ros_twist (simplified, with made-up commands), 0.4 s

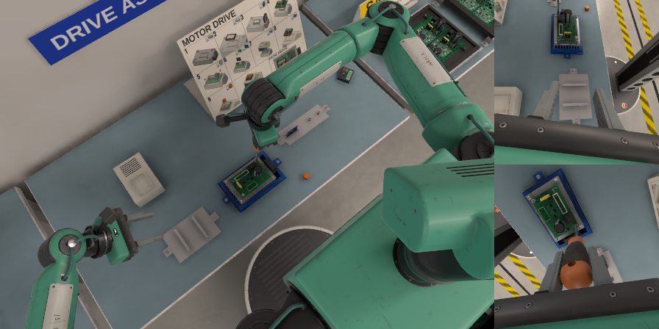R 449 -35 215, 1 0 -100, 95 -30 1, 33. L 426 312 223, -13 -72 -68, -98 18 -1, 48. Base. Camera 174 228 1064, 27 -22 -94, -62 -79 1

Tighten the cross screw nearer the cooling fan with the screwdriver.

right_twist: {linear: {x: 0.000, y: 0.001, z: 0.000}, angular: {x: -0.02, y: 0.00, z: 2.08}}
right_gripper: {position: 0.012}
left_twist: {linear: {x: 0.000, y: 0.000, z: 0.000}, angular: {x: 0.00, y: 0.00, z: 0.00}}
left_gripper: {position: 0.048}
cmd_vel: {linear: {x: 0.000, y: 0.000}, angular: {z: 0.000}}
